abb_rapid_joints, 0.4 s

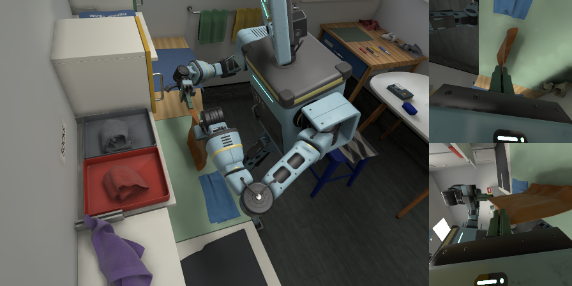R joints 18 45 0 116 119 -71 -167, 371 -206 207, 6 98 -21, 10 -21 -97, 2. L joints 91 27 -72 120 83 -84 -1, 367 3 212, -8 -38 -92, 100 0 -9, 2. Torso joints 444. Base. Camera 657 667 1012, -30 -59 -75, -93 35 10
T_ROB_R: MoveAbsJ [18.2,45.4,-0.5,116.5,118.8,-71.4,-166.6], vmax, fine, tool0;
T_ROB_R: g_MoveTo 1.9;
T_ROB_L: MoveAbsJ [91.2,27.1,-72.4,119.7,82.6,-83.6,-0.6], vmax, fine, tool0;
T_ROB_L: g_MoveTo 2.0;
Set_torso [444.5];
Set_base [0.0,0.0,0.0];

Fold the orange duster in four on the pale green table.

T_ROB_R: MoveAbsJ [22.4,45.7,-2.5,114.3,121.3,-74.3,-164.2], vmax, fine, tool0;
T_ROB_R: g_MoveTo 0.0;
T_ROB_L: MoveAbsJ [92.6,26.7,-71.4,118.0,83.8,-84.3,-3.4], vmax, fine, tool0;
T_ROB_L: g_MoveTo 3.5;
Set_base [0.1,0.0,0.0];
